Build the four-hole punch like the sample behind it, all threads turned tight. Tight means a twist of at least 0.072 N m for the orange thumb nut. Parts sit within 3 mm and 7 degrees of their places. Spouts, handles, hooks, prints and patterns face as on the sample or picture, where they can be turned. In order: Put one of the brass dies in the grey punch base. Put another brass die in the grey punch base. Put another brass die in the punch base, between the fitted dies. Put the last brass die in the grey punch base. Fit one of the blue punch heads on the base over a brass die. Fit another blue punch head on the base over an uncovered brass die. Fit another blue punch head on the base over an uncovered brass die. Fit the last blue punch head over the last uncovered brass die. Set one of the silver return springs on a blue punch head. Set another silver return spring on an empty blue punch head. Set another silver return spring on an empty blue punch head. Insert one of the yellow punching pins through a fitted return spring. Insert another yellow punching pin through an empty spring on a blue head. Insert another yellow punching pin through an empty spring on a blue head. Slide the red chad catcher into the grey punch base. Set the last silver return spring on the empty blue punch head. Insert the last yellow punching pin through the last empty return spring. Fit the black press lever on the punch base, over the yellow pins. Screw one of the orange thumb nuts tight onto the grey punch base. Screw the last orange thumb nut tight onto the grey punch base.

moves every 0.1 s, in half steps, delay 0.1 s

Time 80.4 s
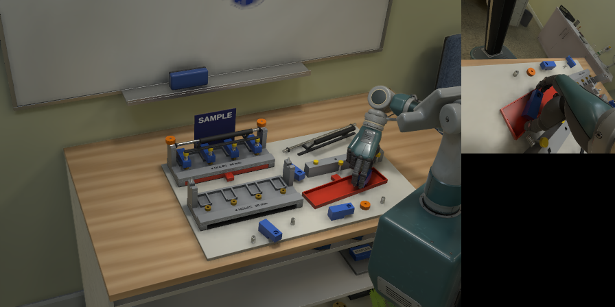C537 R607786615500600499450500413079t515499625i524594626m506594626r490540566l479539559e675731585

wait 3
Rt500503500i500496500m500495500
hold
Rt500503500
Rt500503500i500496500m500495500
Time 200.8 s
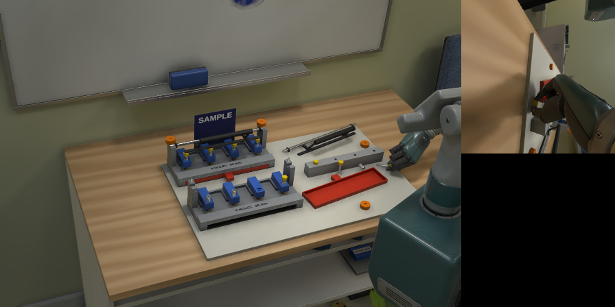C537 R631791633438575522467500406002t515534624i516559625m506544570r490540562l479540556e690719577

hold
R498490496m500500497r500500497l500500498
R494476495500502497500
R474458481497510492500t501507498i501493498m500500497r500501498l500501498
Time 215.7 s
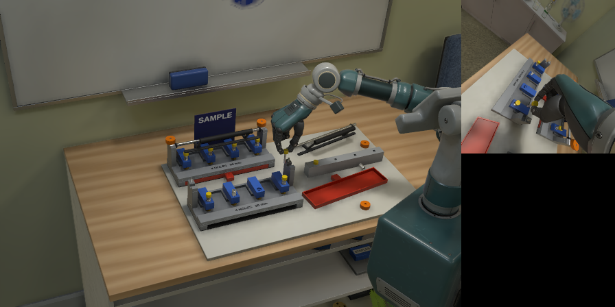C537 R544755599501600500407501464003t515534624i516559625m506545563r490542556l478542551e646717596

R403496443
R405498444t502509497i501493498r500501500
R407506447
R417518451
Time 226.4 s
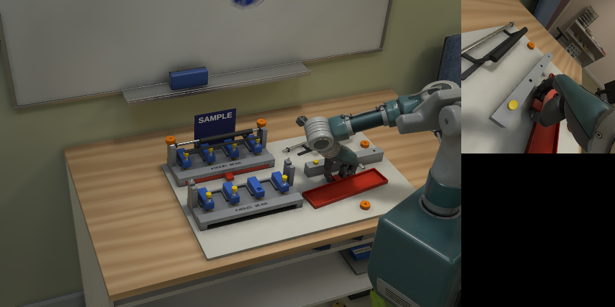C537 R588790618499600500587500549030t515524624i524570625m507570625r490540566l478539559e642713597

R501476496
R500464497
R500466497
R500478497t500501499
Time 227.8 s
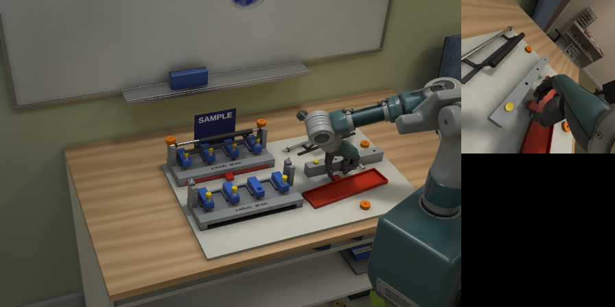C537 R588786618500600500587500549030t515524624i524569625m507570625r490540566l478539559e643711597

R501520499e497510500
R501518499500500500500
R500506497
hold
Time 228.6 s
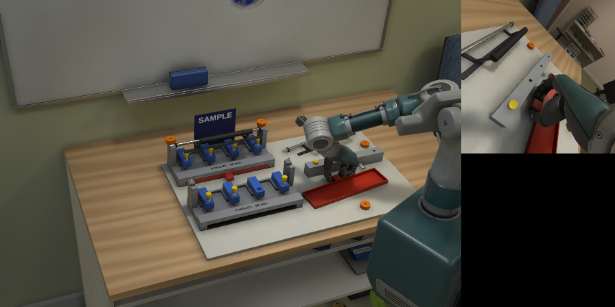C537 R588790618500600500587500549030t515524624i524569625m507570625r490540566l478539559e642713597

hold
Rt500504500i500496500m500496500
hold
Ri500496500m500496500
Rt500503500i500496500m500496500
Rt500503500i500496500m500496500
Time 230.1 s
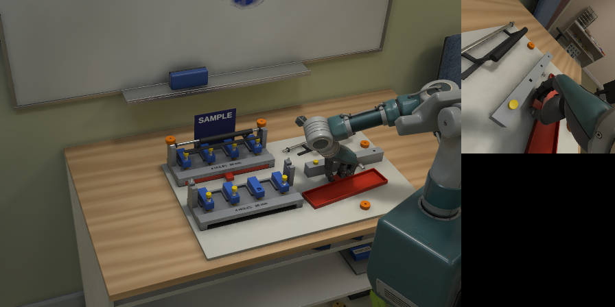C537 R588790618500600500587500549017t515530624i524563625m506563625r490540562l479540556e641713597

hold
R500490497r500501497l500501498
R500474497
R497448494500494500500
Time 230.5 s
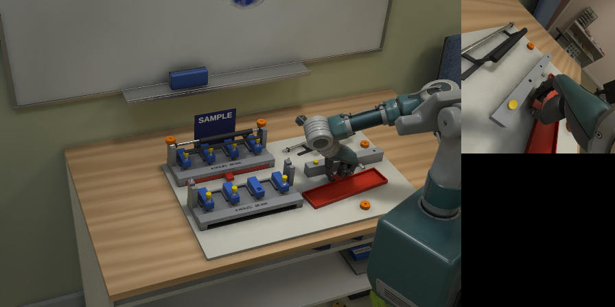C537 R588789618500600500587500549017t515530624i524563626m506563625r490541558l479540553e642713597

R491420486500486500500r500501498l500501498
R482410475501472501500
R475422466506460503500e517464494
R472444463506452503500r499501499e514470494
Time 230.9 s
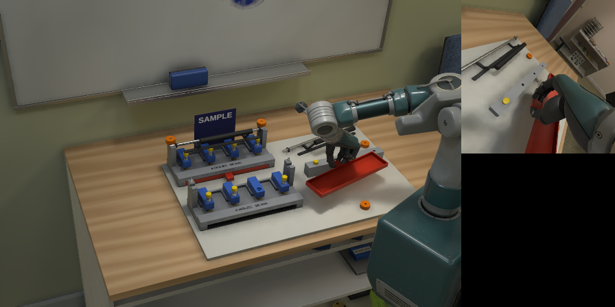C537 R585773614499600501579500562017t515530624i524563626m506563625r490542556l478542551e645707596

R470460461504450504500e514478494
R472472460502450504500
R470478459502450504500
R469482460503450506500
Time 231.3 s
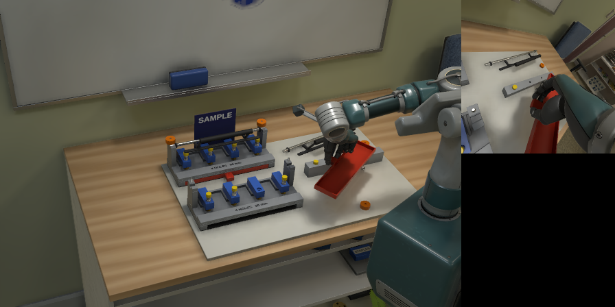C537 R579766606496600503551500586017t515530624i524563626m506563625r490542556l478542551e648702595

R470484461503450506500
R472486460502450507500
R472486460500450506500e524496495
R472484460500450506500e525494493
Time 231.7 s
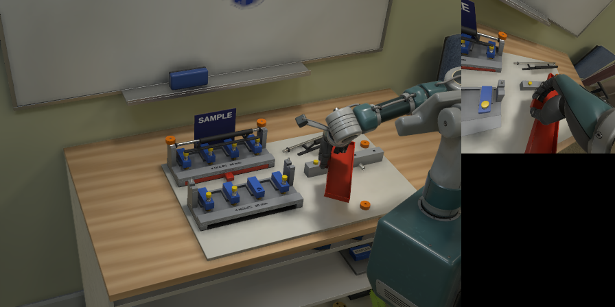C537 R573763598490599502517500599017t515530624i524563626m506563625r490542556l478542551e651702594

R470484461500450506500e527500495
R470486461499450507500e525504493
R470486461499450507500
R470486461499450507500
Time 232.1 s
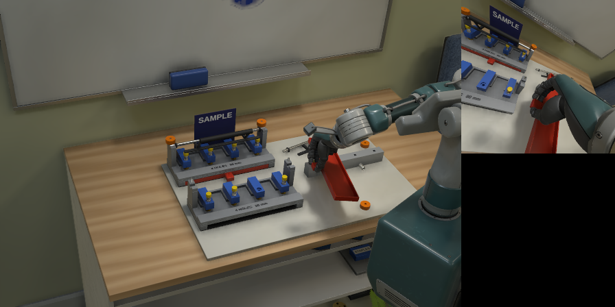C537 R566760590486599497479500598017t515530624i524563626m506563625r490542556l478542551e656701593

R470484461497450506500
R470484461497450506500
R470486461497450506500
R470486461496450504500
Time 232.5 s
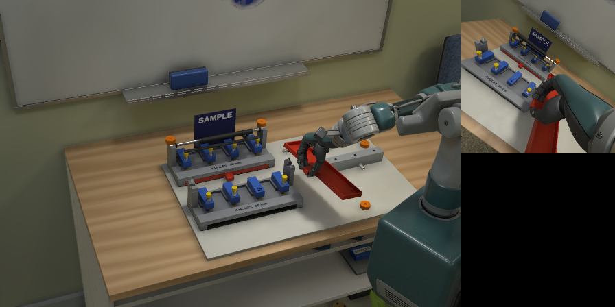C537 R560756582484598491445499584017t515530624i524563626m506563625r490542556l478542551e660702592

R469486463496450504500e507498498
R469486463496450504500e501494499
R467486462496450504500
R467484462494450503500
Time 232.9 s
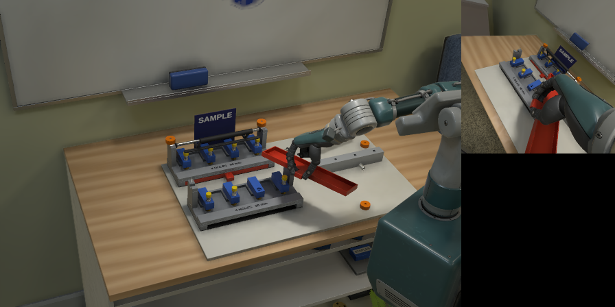C537 R553754574487597482418500558017t515530624i524563626m506563625r490542556l478542551e660702592

R469484463494448503500
R469486460494448503500
R469488460494450503500
R469490460494450503500
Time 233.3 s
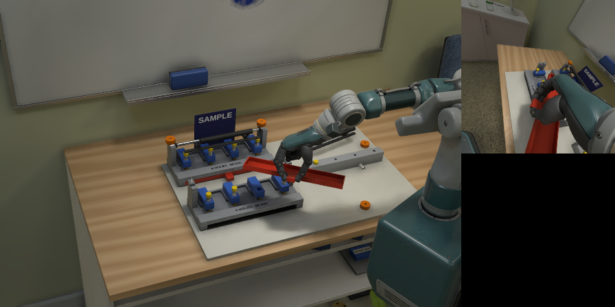C537 R547751566493596474403500524017t515530624i524563626m506563625r490542556l478542551e655701593

R467496462494450500500e449504510
R466508460494448500500
R466522460494448500500
R470546461494452500500
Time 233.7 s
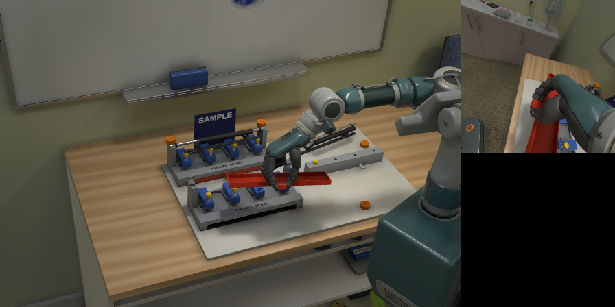C537 R541750559502595469400499492017t515530624i524563626m506563625r490542556l478542551e644703595

R475570466496458499500
R481588474497468500500e448554503
R487596482497480500500e466552501
R495586490500490500500e479540499
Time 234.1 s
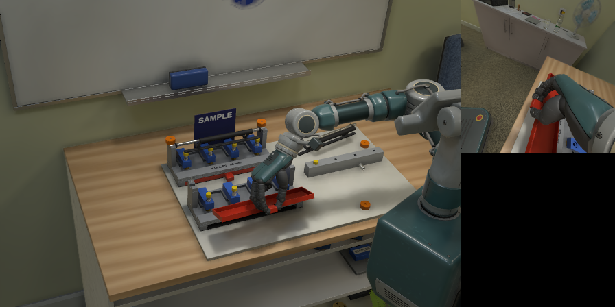C537 R535767552513594468408499460017t515530624i524563626m506563625r490542556l478542551e630713597

R500560494e493532499
R500532497t503515495i499492497r500501500e500516500
R500516497
hold
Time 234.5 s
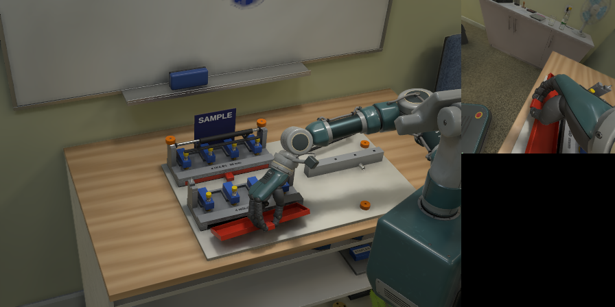C537 R535778552514594468409499457017t515530624i524562625m506563625r490543556l478542551e627719597

hold
hold
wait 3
R499510501
R496518507499502499500
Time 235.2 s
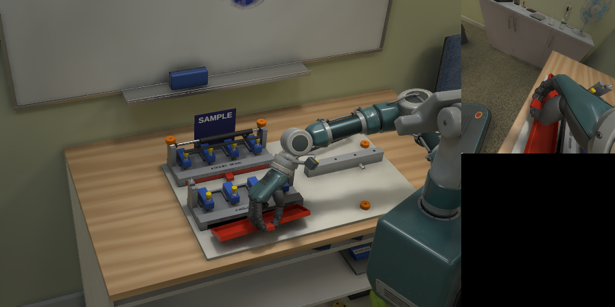C537 R535779552514594468409499458017t516530624i524563625m506563625r490543556l478542551e627720597

R496516510
R496506510
R496498507
R497496506
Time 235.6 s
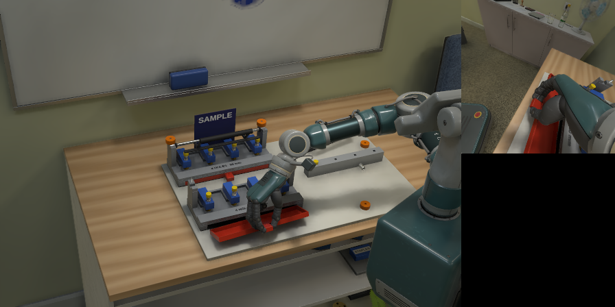C537 R534781554514593467409499458017t516530624i524563625m506563625r490543556l478542551e627722597

R499496504501500501500
R502498504506500503500t501514496
R504506501514500505500
R507514498522500509500
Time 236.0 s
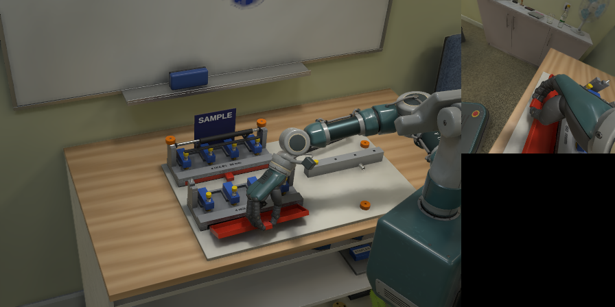C537 R534781556513594470409499458017t516530624i524563625m506562625r490543556l478542551e627721597

R504518498527502512500
R499520499529506513500
R492516500525506512500e497476500
R489514503520506511500
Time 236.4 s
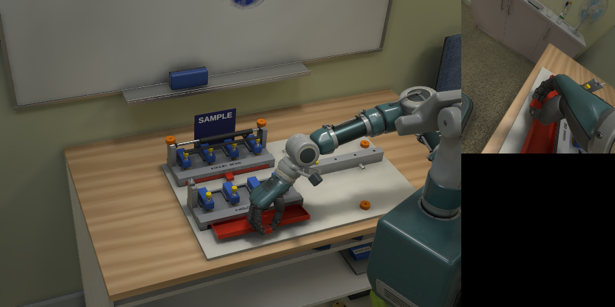C537 R534786556504599488408499461017t517530624i524563625m506562625r490543556l478542551e629718597

Rt498515496m500494498
R495502506504502501500
R496498504
hold
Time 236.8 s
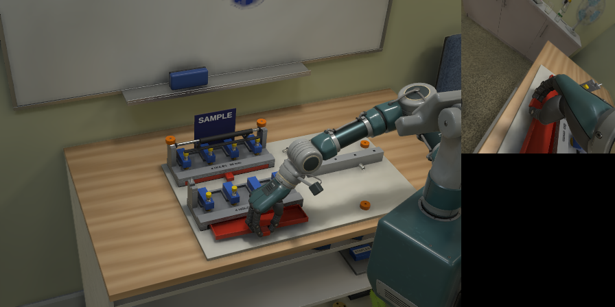C537 R533787557501600494407499462017t518530624i524563625m507562625r490543556l478542551e627715597

hold
R500494497499500499500
R502490489493500496500t496515495
R504486481486500495500
R506480476480498492500
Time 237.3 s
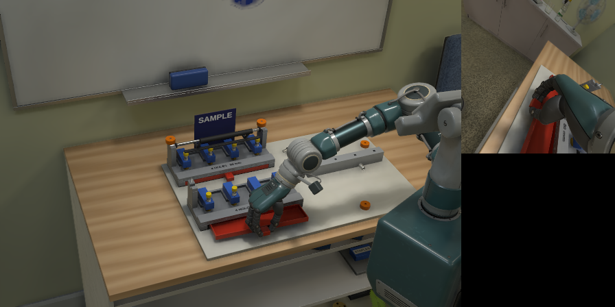C537 R533787556503600492407499463017t516530624i524563625m507562625r490543556l478542551e627715597

R508472480477496490500
R507472487477494490500t503514496i499497500m499489496
R504478493480494492500i500498500m499495498
R501484496484496494500i500498500m499497499
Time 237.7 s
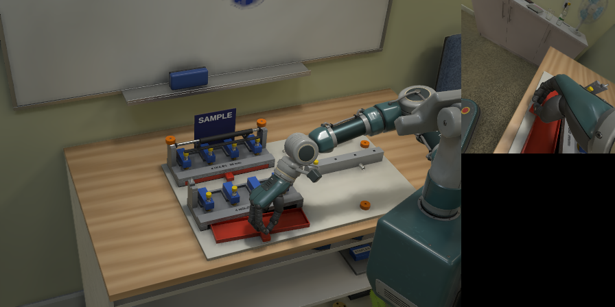C537 R535782552509597477408499460000t514544620i523555623m506556623r490543556l478542551e628718597

R501488496488498495500t500492504i501501502m500500503r500497510l501497509
R501494496494498497500t500493504i501501502
R501498496t500495503i501499501m501499502
Rt500502501i500496500m500496500
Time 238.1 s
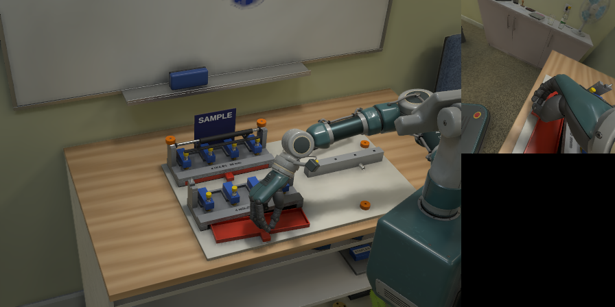C537 R535779551513594469409499458002t515539623i524556625m506555625r490540563l479539558e628720597

Ri500495500m500496500
R500494497t500504500
R500482497t500501500i500499500
R500462497t501507498i499497499m500496498r500500499l500501499
